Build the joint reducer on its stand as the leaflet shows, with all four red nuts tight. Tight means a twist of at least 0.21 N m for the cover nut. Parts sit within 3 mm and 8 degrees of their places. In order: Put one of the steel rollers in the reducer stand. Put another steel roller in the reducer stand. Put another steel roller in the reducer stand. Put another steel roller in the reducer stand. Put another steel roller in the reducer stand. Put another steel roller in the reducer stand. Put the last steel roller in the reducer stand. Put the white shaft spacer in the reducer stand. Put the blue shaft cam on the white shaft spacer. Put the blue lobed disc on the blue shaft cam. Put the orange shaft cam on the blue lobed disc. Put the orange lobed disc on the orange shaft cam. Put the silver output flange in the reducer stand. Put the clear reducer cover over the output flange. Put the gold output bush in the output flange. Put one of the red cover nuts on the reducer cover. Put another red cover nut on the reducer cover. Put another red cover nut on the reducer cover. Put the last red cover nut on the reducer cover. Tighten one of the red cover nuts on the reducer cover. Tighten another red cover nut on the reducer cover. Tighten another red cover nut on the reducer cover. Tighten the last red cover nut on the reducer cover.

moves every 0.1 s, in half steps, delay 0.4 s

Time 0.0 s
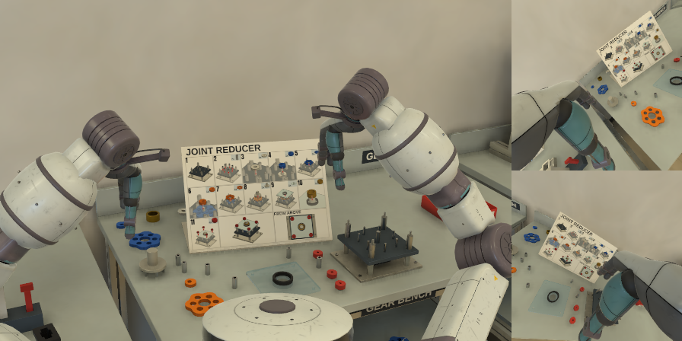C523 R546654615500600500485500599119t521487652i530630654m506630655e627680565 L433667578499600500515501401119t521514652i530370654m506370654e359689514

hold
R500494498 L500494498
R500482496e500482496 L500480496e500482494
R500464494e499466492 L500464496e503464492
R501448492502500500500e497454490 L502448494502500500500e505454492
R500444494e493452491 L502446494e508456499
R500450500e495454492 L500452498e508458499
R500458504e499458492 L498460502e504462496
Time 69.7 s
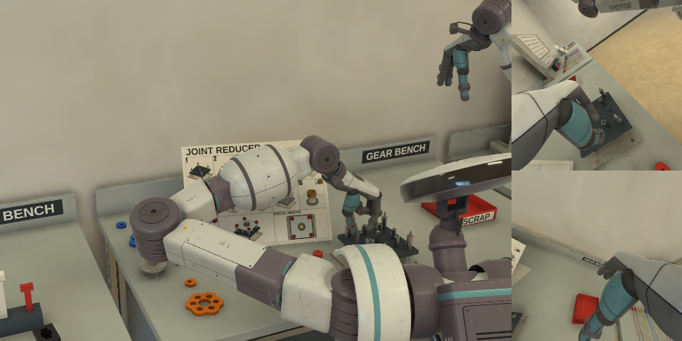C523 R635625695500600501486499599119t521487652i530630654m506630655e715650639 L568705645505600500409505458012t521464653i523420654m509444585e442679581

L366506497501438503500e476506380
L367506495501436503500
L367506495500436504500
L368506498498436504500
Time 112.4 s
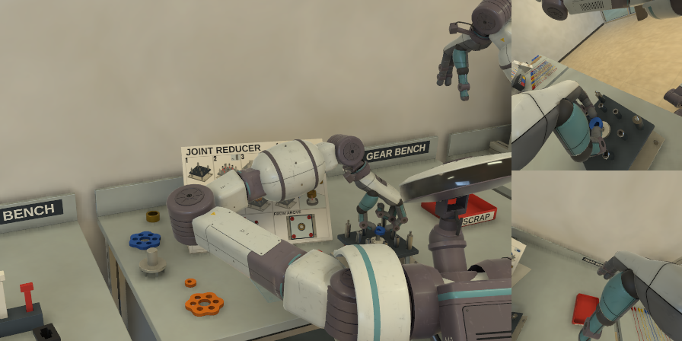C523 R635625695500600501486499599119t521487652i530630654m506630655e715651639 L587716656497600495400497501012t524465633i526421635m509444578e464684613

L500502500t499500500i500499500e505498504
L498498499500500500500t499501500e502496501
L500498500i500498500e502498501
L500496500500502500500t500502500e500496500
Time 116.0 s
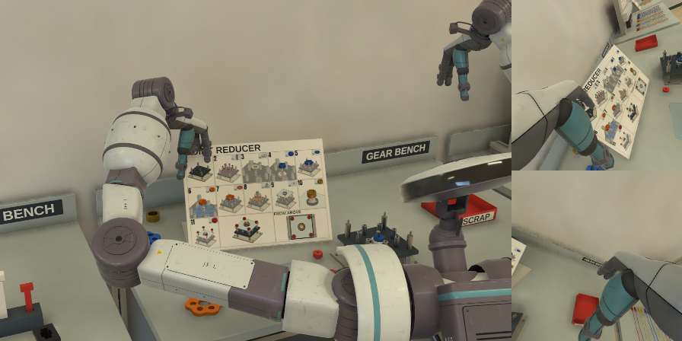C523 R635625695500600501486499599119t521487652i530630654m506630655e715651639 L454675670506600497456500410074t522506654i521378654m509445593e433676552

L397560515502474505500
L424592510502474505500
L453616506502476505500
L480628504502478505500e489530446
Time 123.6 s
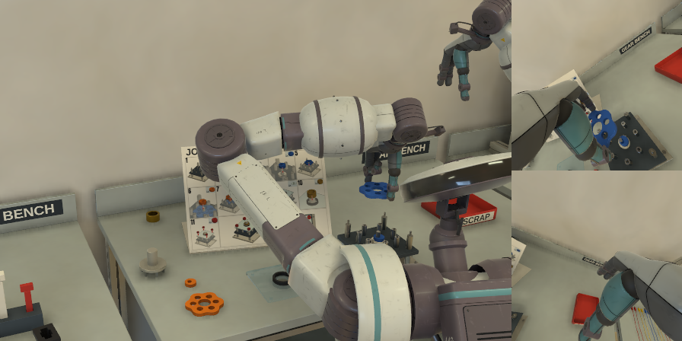C523 R636625695500600501486499599119t521487652i530630654m506630655e715651639 L586690655498600502540503408062t521499653i522389655m509445583e483645618

L501544498
L500524500
L499508502
L497502501
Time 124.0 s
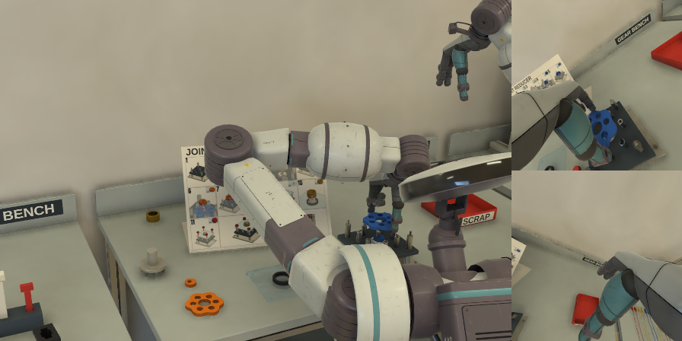C523 R635625695501600501486499599119t521487652i530630654m506630655e715650639 L587707655498600502541503409061t521499653i522389655m509445583e485649621

hold
hold
hold
L502500501
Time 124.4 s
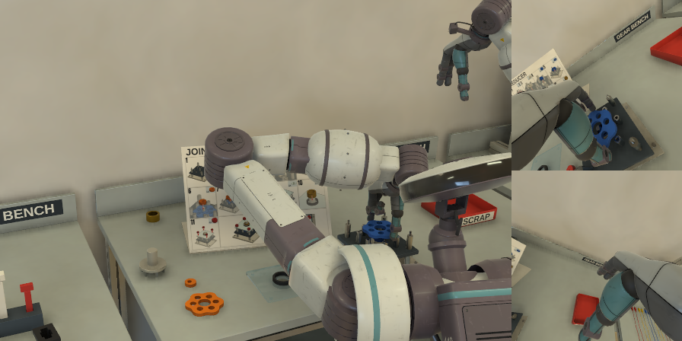C523 R635625695501600501486499599119t521487652i530630654m506630655e715651639 L587710655499600502541503409061t521499653i522389655m509445583e484651622

hold
hold
L503502504498498504500
L505504509498498508500
L505506509498500508500
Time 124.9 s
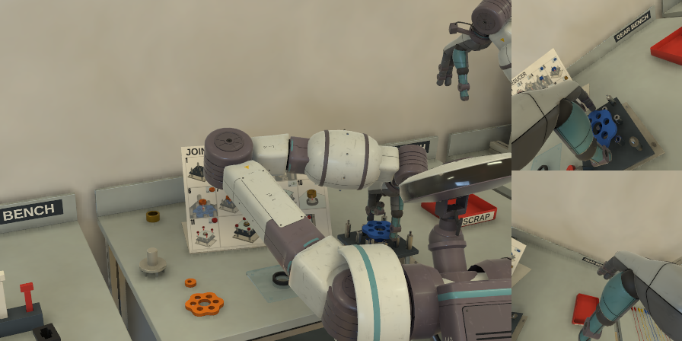C523 R635625695501600501486499599119t521487652i530630654m506630655e715651639 L587711655499600502541503409061t521499653i522389655m509445583e484651622

hold
L498504499
L498504499
L498506499
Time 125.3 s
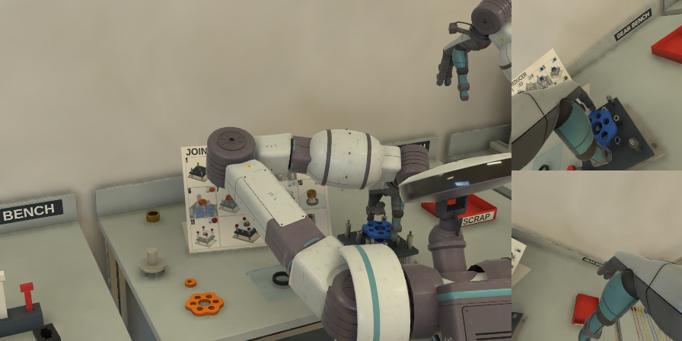C523 R635625695501600501486499599119t521487652i530630654m506630655e715651639 L588711657495600501541503409061t521499653i522389655m509445583e487650623

L500508500
L500508500
hold
L500502500
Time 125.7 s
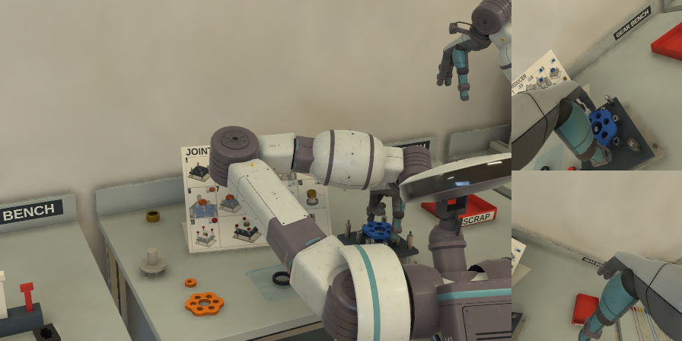C523 R635625695501600501486499599119t521487652i530630654m506630655e715651639 L587712657494600501541503409061t521499653i522389655m509445583e487651624

L500502500
hold
L500502500
hold
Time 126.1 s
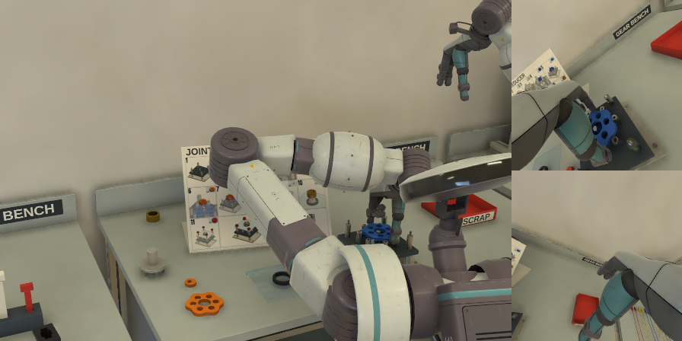C523 R635625695501600501486499599119t521487652i530630654m506630655e715651639 L588713657494600501541503409061t521499653i522389655m509445583e487651624

hold
L500508500t500493501i500508500m500500501
L500516500498500499500t501489501i501511500m500500499
L500520500m500500498
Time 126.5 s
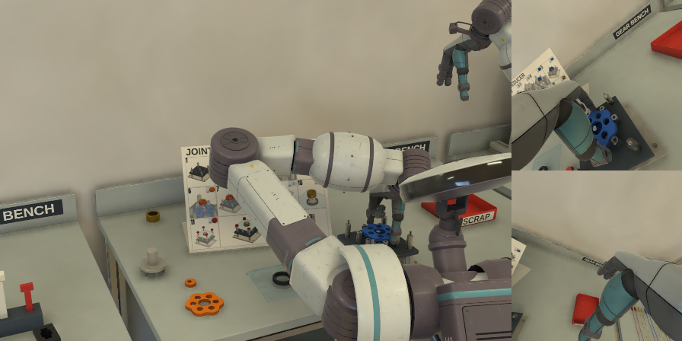C523 R635625695500600501486499599119t521487652i530630654m506630655e715651639 L588714657494600501541503409061t521499653i522389655m509445583e487651624

L499516502t500491501i500508501
Lt500497500i500503500m500500501
L500502500500498500500t500501500i500499500
L500502500500500500500t500502500
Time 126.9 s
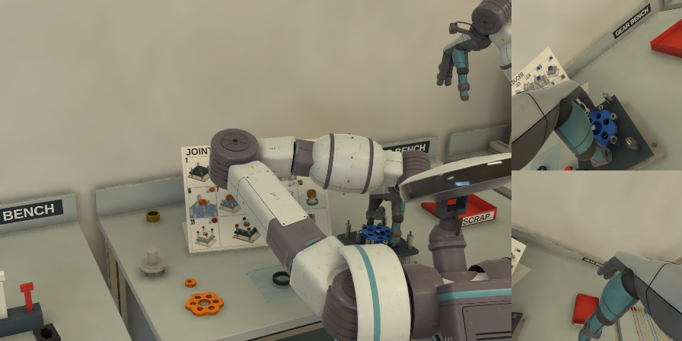C523 R635625695500600501486499599119t521487652i530630654m506630655e715651639 L588716656495600500541503409061t521499653i522390654m509445582e487653624

L500500500t500502500i500499500
L500496500t500502500i500499500
L500488500t500503500i500496500e498486495
L500472500t500506500i500492500m500501503
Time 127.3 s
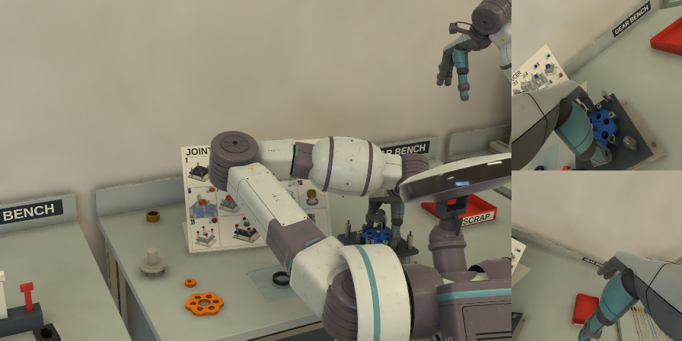C523 R635625695500600501486499599119t521487652i530630654m506630655e715651639 L588717657495600500542503409062t521499653i521389654m509445583e487654625

L496452498t500496500i500504500m500501510
L478432494500496500500t500491500i500510500
L454422489500490500500t500487500i500512499e465462458
L420432481500486500500t500489500i500510493e436472440
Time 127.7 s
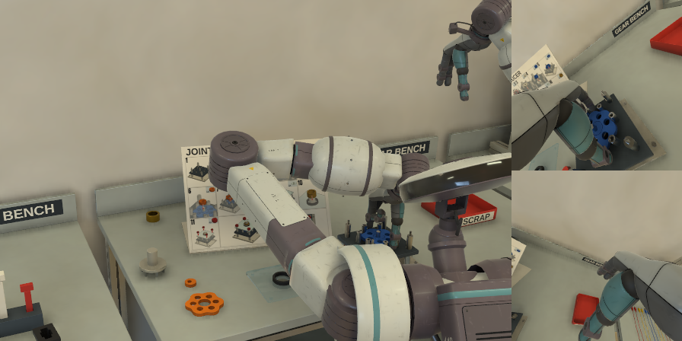C523 R635625695501600501486499599119t521487652i530630654m506630655e715651639 L587716657495600500541503409067t521503653i521386654m509445583e487652624

L389456473500484500500t500490496i501509488e410494423
L369484468498482499500t501489489i502509484e396516412
L365500466498480499500t502490484i503508488e396530407
L365508468500480500500t502493486e404532400
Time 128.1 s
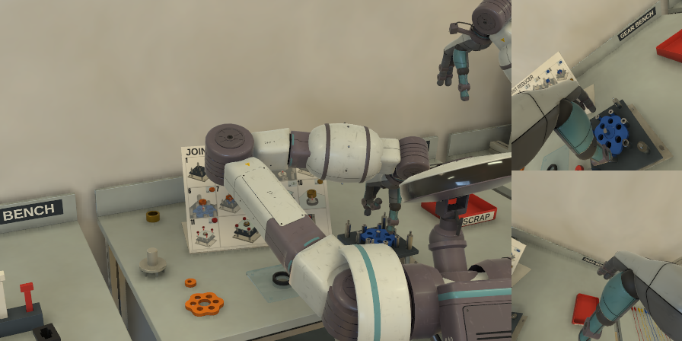C523 R635625695500600501486499599119t521487652i530630654m506630655e715651639 L581702655495600501545503411053t521494653i522396654m509446592e480645616

L367510467500478500500t501494491i501504498e408538396
L369510463500476500500t500495495i500503499e416542393
L368510461500476500500t500497498i500503500e422548386
L367508462499476502500t500498499i500502500e430548384
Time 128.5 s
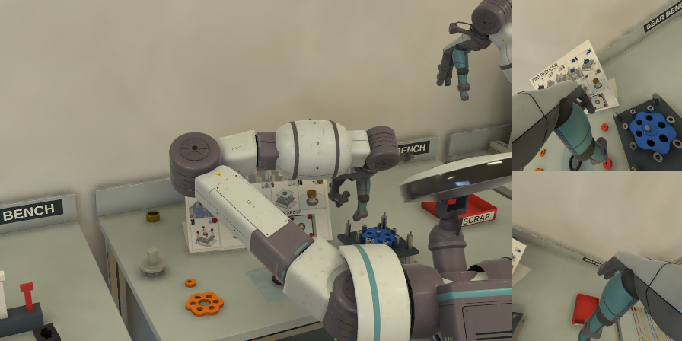C523 R635625695500600501486499599119t521487652i530630654m506630655e715651639 L555699648496600500556502417032t523479640i524408636m509446593e458651596

L368508461499476502500e439550382
L369508459500476500500e448554377
L370508457500476500500t501497500i501503499m500500499e456554374
L368510456500476500500t500499500i500500499m500500501
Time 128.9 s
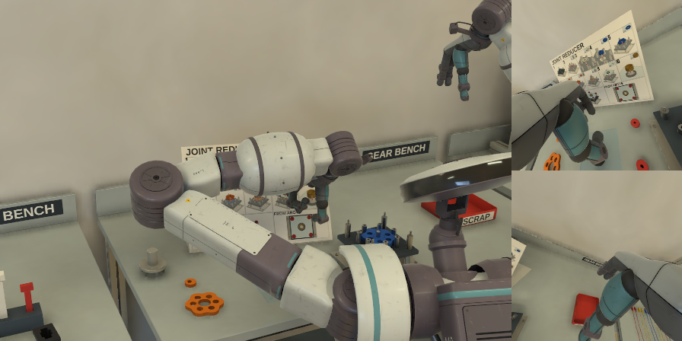C523 R635625695500600501486499599119t521487652i530630654m506630655e715651639 L528701641498600500569502428025t524474633i525412635m509446593e442660572

L371510455500478500500t500499500i500501500m500500501
L372514456501478503500i500499501
L377518456501480503500t500499500
L385540458501480503500i500499500
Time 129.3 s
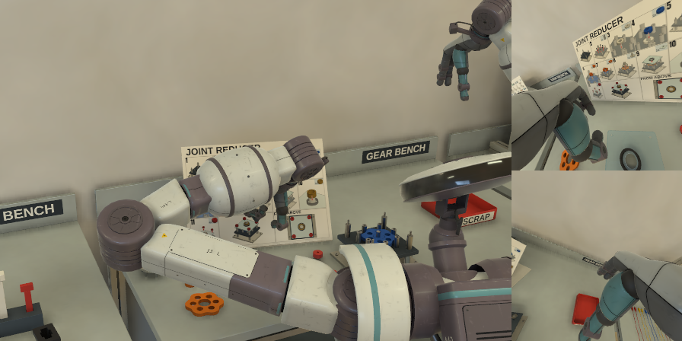C523 R635625695500600501486499599119t521487652i530630654m506630655e715651639 L501702632499600500580501440021t524472633i525414635m509446592e432672546

L397566461500482500500
L426590473500484500500
L456600485501486503500
L483592494
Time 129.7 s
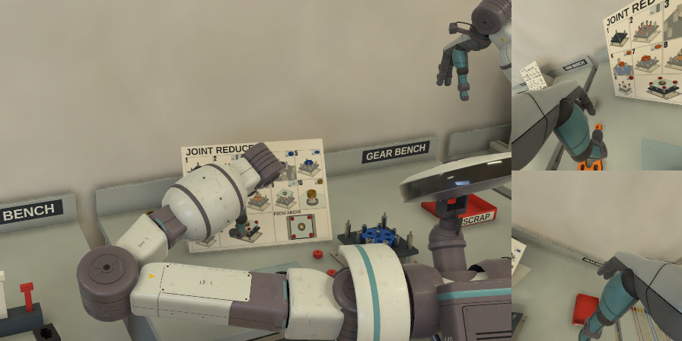C523 R635625695500600501486499599119t521487652i530630654m506630655e715651639 L472707622499600500589501455021t524471633i525413635m509446593e430685522

L496572498501496503500
L502540501
hold
hold
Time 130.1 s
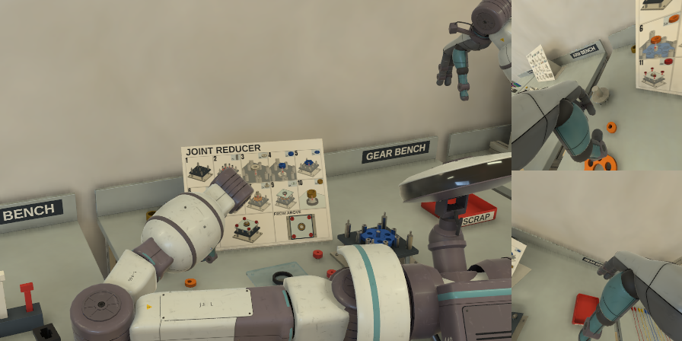C523 R635625695500600501486499599119t521487652i530630654m506630655e715651639 L461724618499600500593501463021t524470633i525413635m509446593e431690509

hold
hold
L499512511500498500500
L498526519
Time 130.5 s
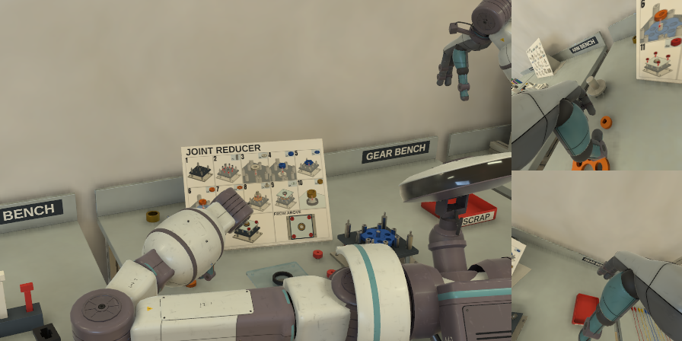C523 R635625695500600501486499599119t521487652i530630654m506630655e715651639 L461731618499600500593501464021t524470633i525413635m509446593e431691508

L499536520500498500500
L499538515
L501532507
L501524503
L500512500
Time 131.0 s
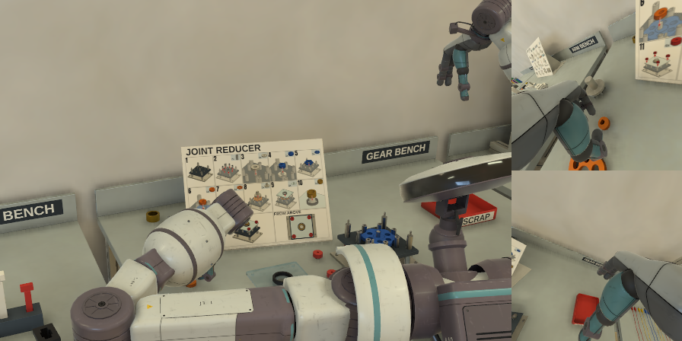C523 R635625695501600501486499599119t521487652i530630654m506630655e715651639 L461734620499600500594501465021t524470633i525413635m509446593e431690511

hold
hold
L500498500t500499500i500501501
L500492500t500495500i500504501
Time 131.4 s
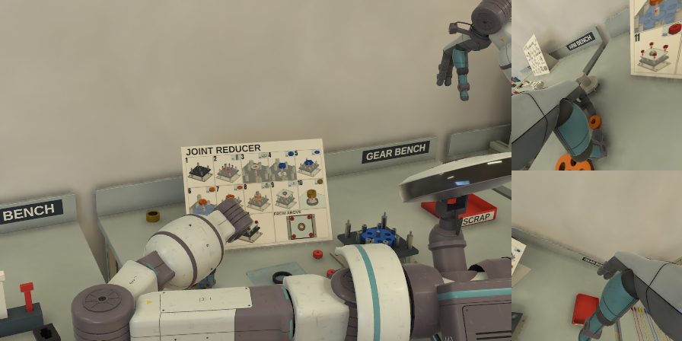C523 R635625695501600501486499599119t521487652i530630654m506630655e715651639 L461740622498600500594502465021t524470633i525413634m509446593e431690512

L500492500500498500500
Li501505500
Li501505500
Lt500499500i501505500
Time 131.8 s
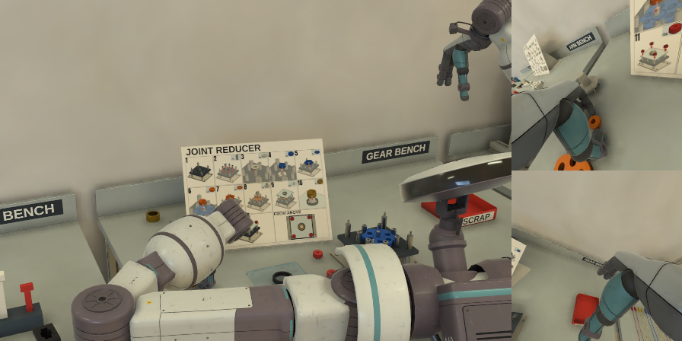C523 R635625695501600501486499599119t521487652i530630654m506630655e715651639 L461739622499600501594502465017t524468633i525416635m509446593e431690512

Lt500498500i500505500
Lt500501500i500501499m500500499
Lt500499499i500502498m500500497
Lm500501496
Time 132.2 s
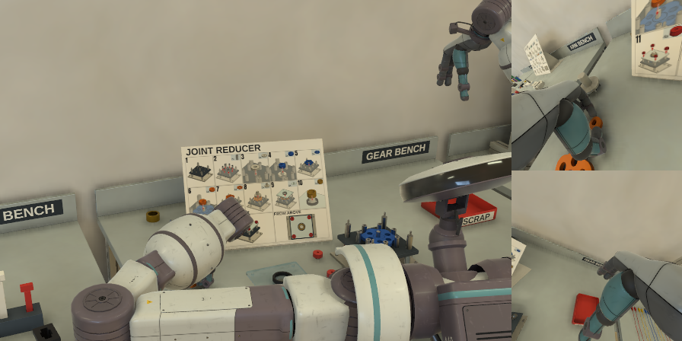C523 R635625695500600501486499599119t521487652i530630654m506630655e715651639 L461739622498600501594502466012t524465633i526420636m509446593e431690512

L500498500t500496499i500503499m500500496
L500482500i501504499m500500496
L500462500501504498500t501496499i501505499m500500496
L504438502501516498500t501495498m500500496
